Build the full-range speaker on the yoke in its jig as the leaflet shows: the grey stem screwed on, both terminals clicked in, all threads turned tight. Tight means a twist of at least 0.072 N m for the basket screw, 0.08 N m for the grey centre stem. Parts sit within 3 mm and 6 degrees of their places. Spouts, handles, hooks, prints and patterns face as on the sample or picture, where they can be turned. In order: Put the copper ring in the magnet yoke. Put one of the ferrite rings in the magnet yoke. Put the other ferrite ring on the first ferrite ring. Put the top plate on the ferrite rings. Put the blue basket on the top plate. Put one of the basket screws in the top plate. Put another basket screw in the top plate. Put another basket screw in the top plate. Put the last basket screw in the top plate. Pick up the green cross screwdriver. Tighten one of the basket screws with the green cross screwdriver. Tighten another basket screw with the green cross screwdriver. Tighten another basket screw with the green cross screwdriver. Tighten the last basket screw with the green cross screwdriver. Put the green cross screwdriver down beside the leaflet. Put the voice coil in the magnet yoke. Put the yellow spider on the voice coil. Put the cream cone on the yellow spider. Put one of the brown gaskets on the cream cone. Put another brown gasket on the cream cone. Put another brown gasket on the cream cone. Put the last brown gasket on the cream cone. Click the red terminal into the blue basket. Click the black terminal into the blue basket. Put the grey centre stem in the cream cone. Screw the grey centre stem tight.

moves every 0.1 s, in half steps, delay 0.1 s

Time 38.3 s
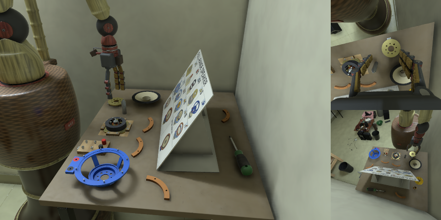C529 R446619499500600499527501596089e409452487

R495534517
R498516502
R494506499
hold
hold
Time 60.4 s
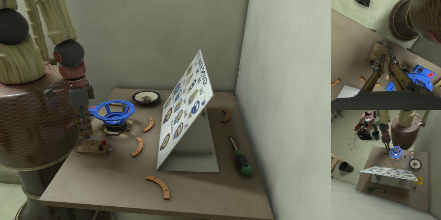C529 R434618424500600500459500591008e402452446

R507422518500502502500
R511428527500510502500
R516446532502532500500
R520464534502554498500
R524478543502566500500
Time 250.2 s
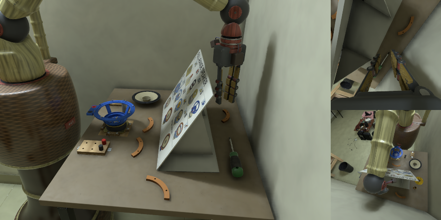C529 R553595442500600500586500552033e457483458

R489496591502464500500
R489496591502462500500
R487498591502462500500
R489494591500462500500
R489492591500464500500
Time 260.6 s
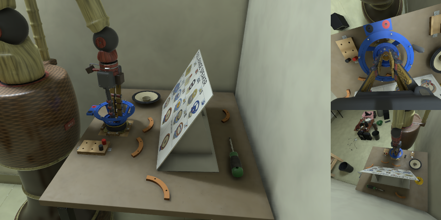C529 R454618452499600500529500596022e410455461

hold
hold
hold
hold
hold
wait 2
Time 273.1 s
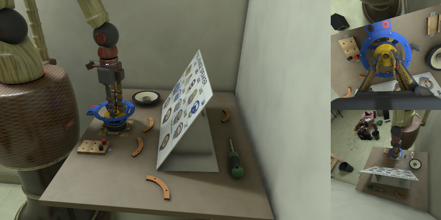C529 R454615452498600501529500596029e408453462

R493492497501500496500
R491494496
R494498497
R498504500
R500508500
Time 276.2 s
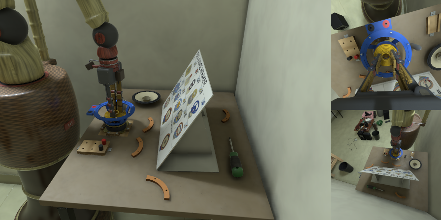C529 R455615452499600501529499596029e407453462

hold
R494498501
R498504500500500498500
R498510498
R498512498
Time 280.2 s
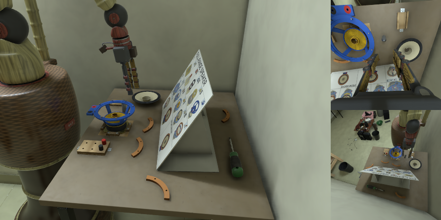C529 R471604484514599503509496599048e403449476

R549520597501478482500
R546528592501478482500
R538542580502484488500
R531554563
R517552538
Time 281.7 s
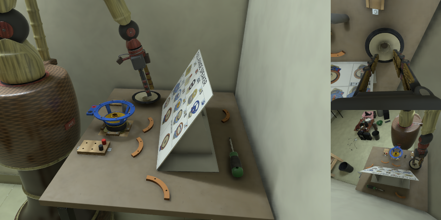C529 R482621507523597506495495600048e419461488

R500524500
R498520500
R498514500
R496506497
hold
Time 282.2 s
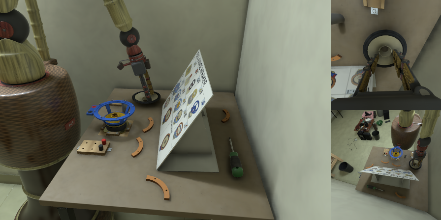C529 R483626507523597507495495600048e422464489

hold
R496500499500500500490
hold
hold
hold
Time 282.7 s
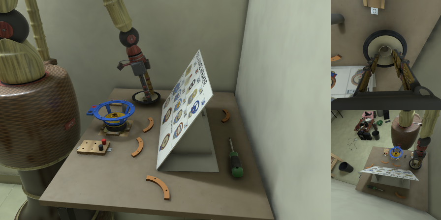C529 R483626507524597507495495600048e422465489

hold
hold
hold
hold
R496482497
R497464495
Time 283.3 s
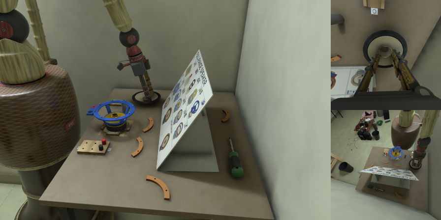C529 R483626507523597506495495600041e422464489

R496432491
R489408482
R481398462
R470406441500504500500
R462428420500520502500
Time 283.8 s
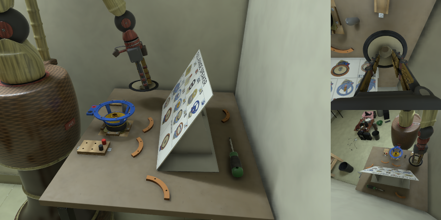C529 R479606500524597507495494600041e406451481

R455452404499534504500
R451476393499538504500
R448490390498534502500
R448498388498532502500
R446500388498532500500
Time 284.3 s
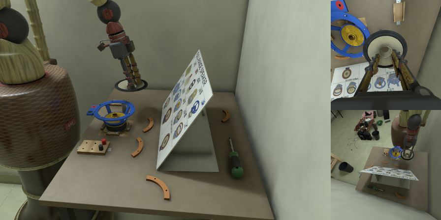C529 R468599475524597500523494597041e393445473

R446504388500534500500
R447510392500534500500
R460526413498524500500
R469544439496510501500
R484546466
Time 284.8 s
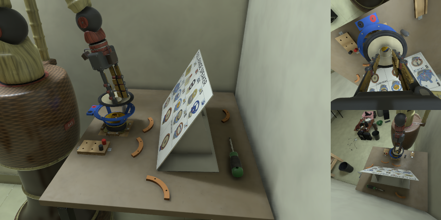C529 R457605453524597496543493590041e391446466

R493538484
R497518493
R494506497
hold
hold
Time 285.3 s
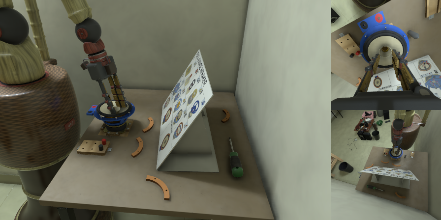C529 R456610451523597495543495590041e396449465

hold
R498500500
R496500499
R494502499
hold
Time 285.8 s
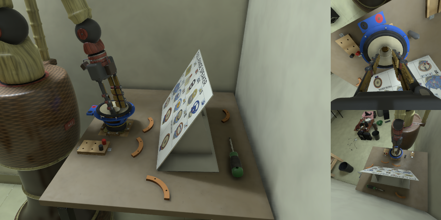C529 R456611451523597494543495590041e396449464

R496506497
R498508498
R498506500
R498500500
hold
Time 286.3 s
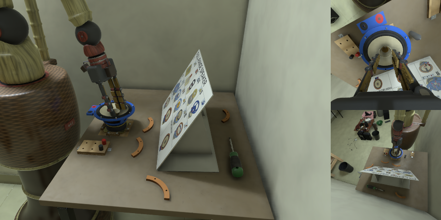C529 R456612451523597494543495590041e398450464

hold
R498498500500500500506
hold
hold
hold
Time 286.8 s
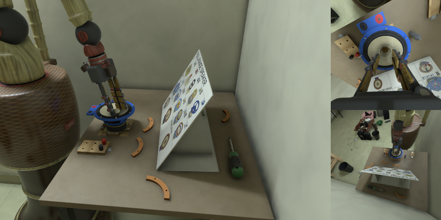C529 R456612451523597494543495590043e398450464

hold
hold
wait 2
R496484497
R499470496
R512460482
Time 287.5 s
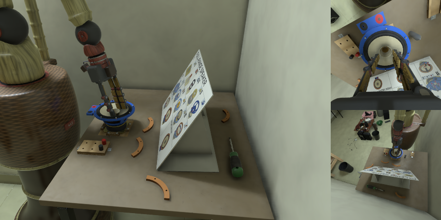C529 R456611451523597494543495590047e395449465

R523462466500506500479
R531474455505526505500
R531488455511550508500
R532498451517568509500
R534500448519578510500
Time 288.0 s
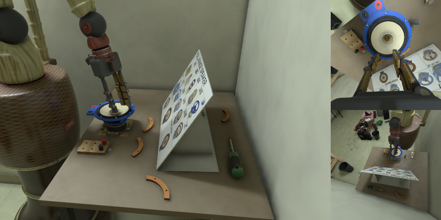C529 R463605442518598495563493577039e399448461

R540502440517582509500
R543506437514582511500
R542512441510582512500
R537518446508580514500
R531524453504568511500
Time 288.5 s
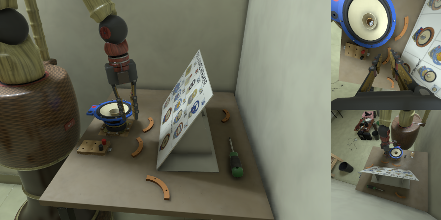C529 R474607428505600499599495516026e414455451

R528534459502550509500
R525554464501528504500
R520570469
R510566481
R503544493
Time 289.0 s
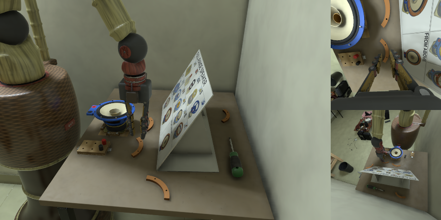C529 R481621418498600501599502484026e427466442

R498520500
hold
R498496502498500498500
hold
hold
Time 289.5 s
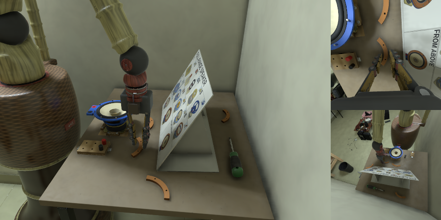C529 R481625418500600500599500485026e428468442

R499504504500496500500
R498510508500492500500
R498514510500490500500
R498516510500490500500
R499514506
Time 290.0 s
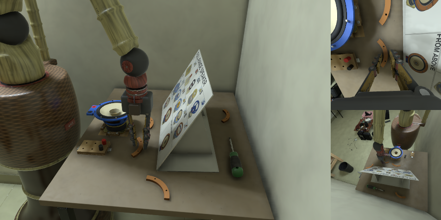C529 R481628419499600500599501490026e430470442

R498510502
hold
R498500500
hold
R498498500500500500485
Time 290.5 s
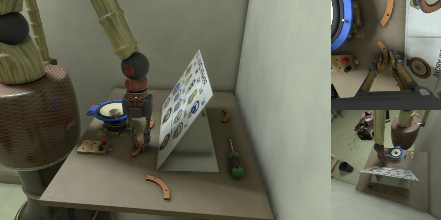C529 R481630420499600500600501492026e431471442

R498496500
hold
hold
hold
hold
hold
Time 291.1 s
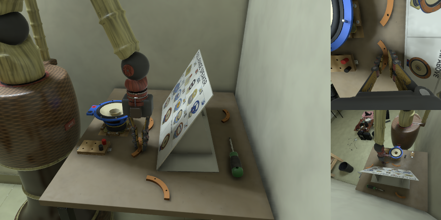C529 R481630420499600500600501492015e431471442

hold
R498496500500500498495
hold
hold
hold
hold
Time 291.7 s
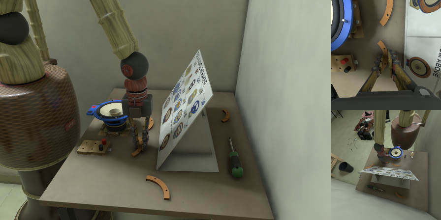C529 R481630420500600500600500492014e431471442

hold
hold
R498486500
R498470502
R497444506
R494424511
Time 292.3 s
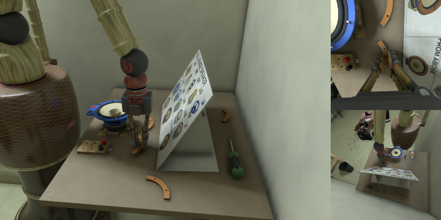C529 R481625420500600500600500492014e428467443

R492410523
R487410538
R481422559502502502500
R475438577
R471460590502504502500
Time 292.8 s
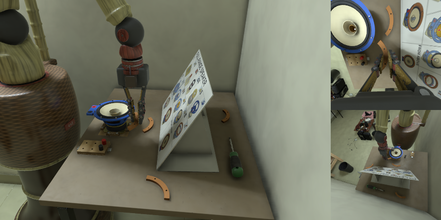C529 R477605431500600500600500491014e415454454

R470476594
R472494584
R477508569502502500500
R484520540
R493522515
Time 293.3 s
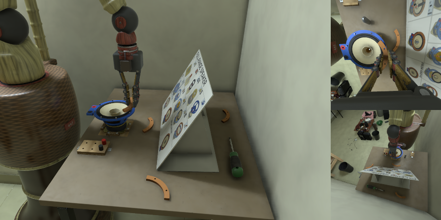C529 R471604450499600499599500489014e410451462

R498514500
R498504498
R498498500500500500500
R496498499
hold
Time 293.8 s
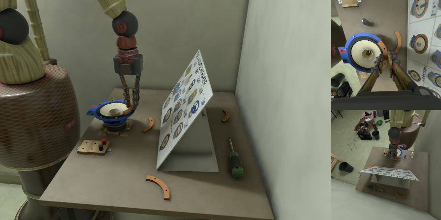C529 R471607450499600500599501489014e412452462

hold
R496498499502498498500
R496498499503498496500
hold
R496500499
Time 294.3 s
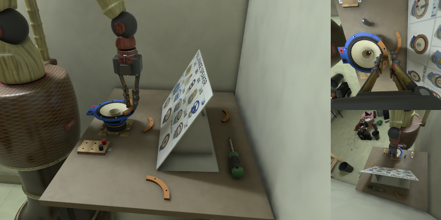C529 R471607450501600501599500490014e411452462

R496504499
R498508500
R498508500
R496506499
hold
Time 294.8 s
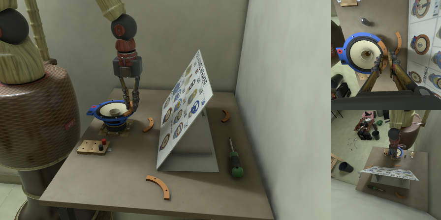C529 R471609450501600501599500489014e413453461

hold
hold
R496498499500500500510
R496498499500500500508
hold
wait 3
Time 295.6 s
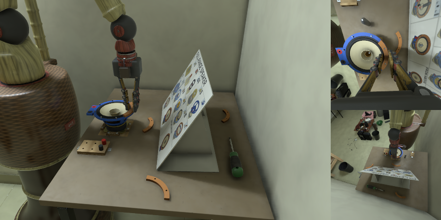C529 R471609450501600501599499489023e413453461

hold
hold
R502486498
R508474502500500500503
R535472509500504500500
R562484516500508502500
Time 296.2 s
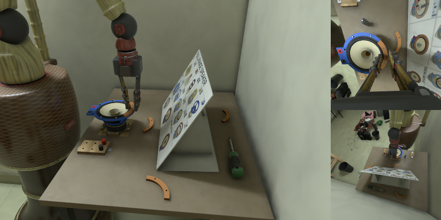C529 R472606451501600501599500489023e412452462

R576518519500510502500
R570552517498508502500
R542580512500506500500
R519584506
R500566500
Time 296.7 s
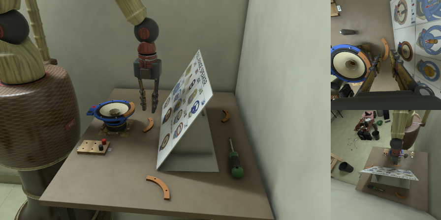C529 R488617455498600500598502482026e430463463

R496542497
R496518497
hold
hold
hold
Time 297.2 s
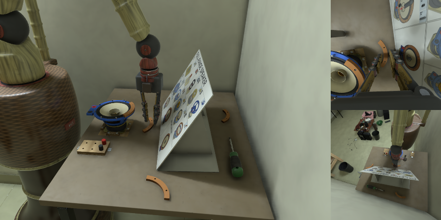C529 R488625455499600501598501482026e433467462

R496508499
R496518497
R496522497
R498518498
hold
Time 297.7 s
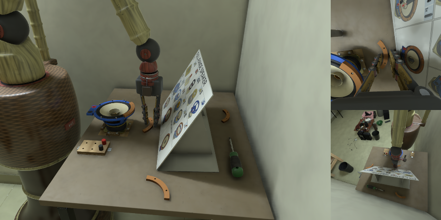C529 R488629454499600501598501482026e435470461

hold
hold
R496498499500500500485
hold
hold
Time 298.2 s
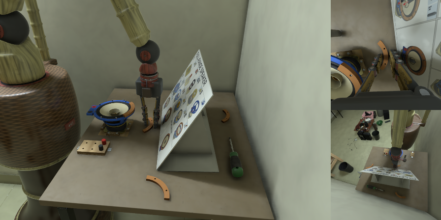C529 R488630455499600501598501482026e435470461

hold
hold
hold
hold
hold
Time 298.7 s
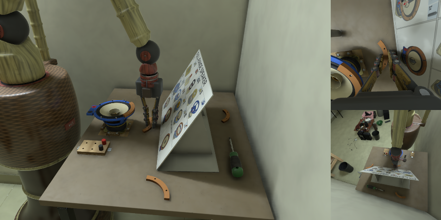C529 R488630454499600500598501482015e435470461

hold
R498496498500500500495
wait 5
R498482500
R498462502
R493430503
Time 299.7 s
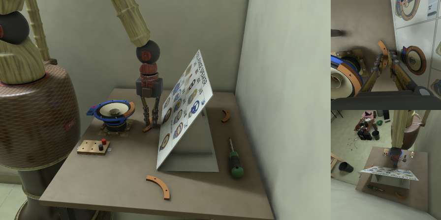C529 R488628454499600500598501482014e434468462

R487408504
R480404506500498500500
R474416509500492500500
R471442511500468502500
R473462511500444502500
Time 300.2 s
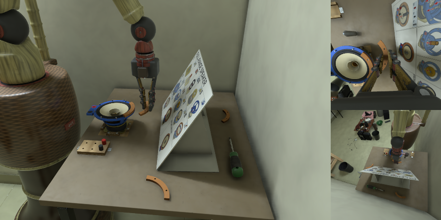C529 R484608456500600500599500487014e419455465

R469480512500430502500
R462484515500428500500
R453486520502428500500
R449484523502428500500
R449486523500428500500
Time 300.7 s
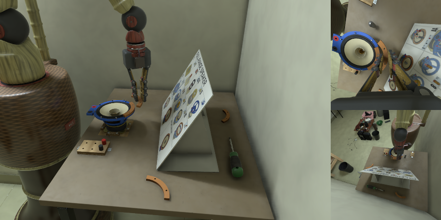C529 R475604461500600500589500546014e411450467

R449488521500428502500
R451490521500430502500
R453490520502430502500
R458492518502430500500
R460494517502432500500
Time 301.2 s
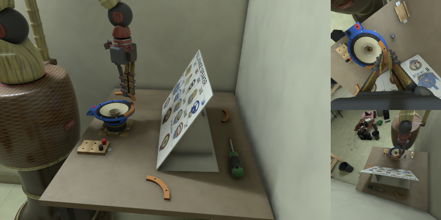C529 R463601466499600500545500589014e402447470

R462502515500446500500
R465510514500462500500
R476520510
R489526504502494500500
R496518499
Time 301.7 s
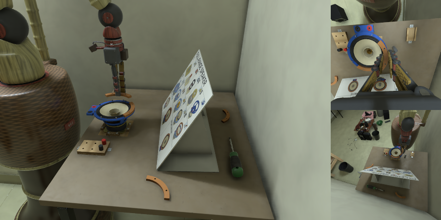C529 R456604470499600500512500599014e401447471

R498506498
hold
hold
R496500497498498502500
R496502497496496501500
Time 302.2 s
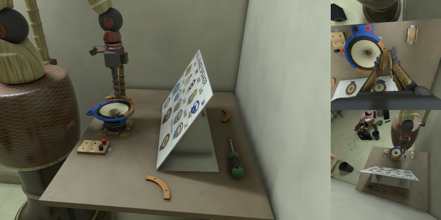C529 R456606470499600501512499599014e402448471

R496502497
R496502499
R496504499
R496506497
R498508498
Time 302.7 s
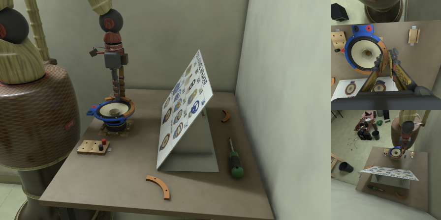C529 R456608470498600499510501600014e403449471

R496508499
R496504499
hold
hold
R496498499500500500510
R496498499500500502508
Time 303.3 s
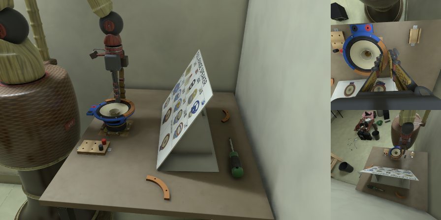C529 R456609469499600499510501600014e404449471

hold
hold
hold
R498498498
hold
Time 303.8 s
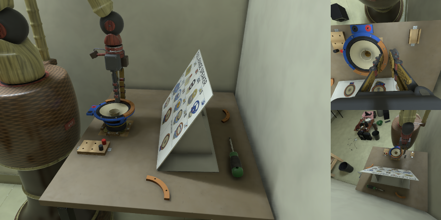C529 R455609469498600498510502600022e405449471

hold
hold
R500486498
R501470494500502498503
R511454474500506498500
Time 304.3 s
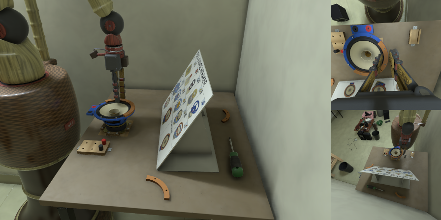C529 R456608469497600499510502600023e403448471

R520452447500510498500
R536470419500518500500
R545494403500526500500
R549508395500528500500
R547510395498528500500
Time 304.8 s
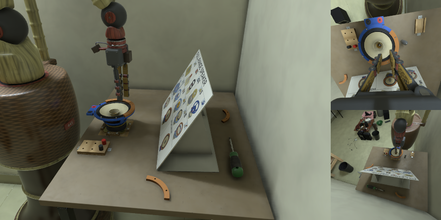C529 R464602452498600500525501597025e406448463

R545508394498526498500
R545508394498526498500
R547508393498526498500
R547510393498526500500
R547510395498526500500
